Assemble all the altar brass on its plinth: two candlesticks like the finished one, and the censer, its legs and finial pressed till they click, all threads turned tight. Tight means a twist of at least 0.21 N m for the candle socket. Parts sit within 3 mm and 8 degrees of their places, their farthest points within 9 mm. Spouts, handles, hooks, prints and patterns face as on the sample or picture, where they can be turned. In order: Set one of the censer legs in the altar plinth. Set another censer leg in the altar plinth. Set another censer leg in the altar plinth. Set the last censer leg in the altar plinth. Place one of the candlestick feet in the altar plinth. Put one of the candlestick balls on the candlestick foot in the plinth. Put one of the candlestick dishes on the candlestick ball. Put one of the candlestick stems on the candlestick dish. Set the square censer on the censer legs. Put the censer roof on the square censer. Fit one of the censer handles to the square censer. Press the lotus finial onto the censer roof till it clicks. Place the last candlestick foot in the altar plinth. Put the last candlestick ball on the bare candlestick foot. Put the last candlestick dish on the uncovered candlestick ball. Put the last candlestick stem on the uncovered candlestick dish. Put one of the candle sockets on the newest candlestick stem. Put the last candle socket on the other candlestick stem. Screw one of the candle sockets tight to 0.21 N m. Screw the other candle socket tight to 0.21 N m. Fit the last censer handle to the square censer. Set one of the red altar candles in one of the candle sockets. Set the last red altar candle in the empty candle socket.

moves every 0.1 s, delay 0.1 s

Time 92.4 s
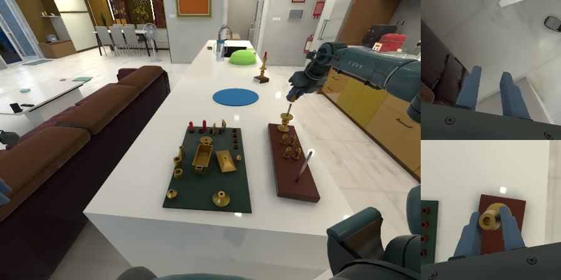C538 R588575413492587549599501515024e600530312 L369594310500600500559500419026e371534235 E478538

hold
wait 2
R500500500
R500502500
R500504501500500501500
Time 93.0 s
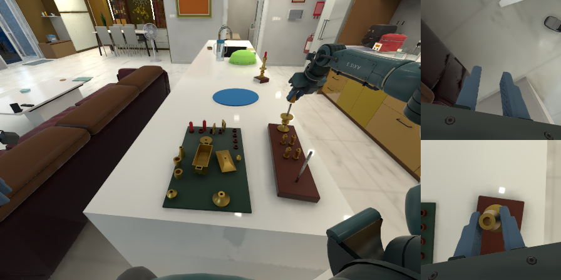C538 R588576413492587549599501515024e599530312 L369594310500600500559500419026e371534235 E478538

R500504500
R500504500
R500505500
R500505500
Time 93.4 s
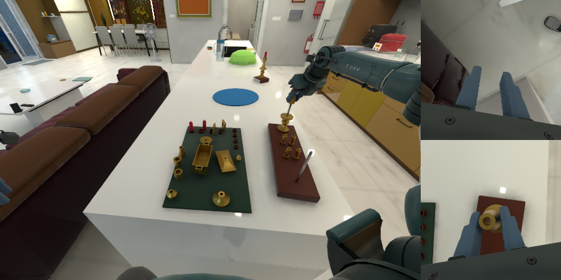C538 R588578413491587549599502515024e600531312 L369594310500600500559500419026e371534235 E478538

R500504500
R500504500
R500505500
R500505499
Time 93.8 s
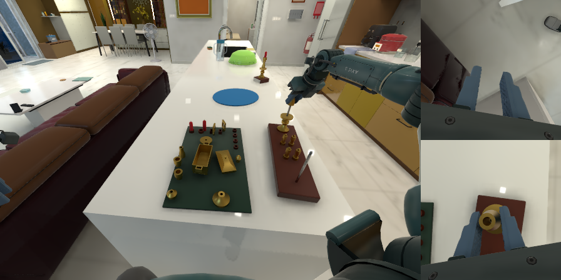C538 R588580414491587549599502515024e600531312 L369594310500600500559500419026e371534235 E478538

R500505499
R501504500
R501504500
hold
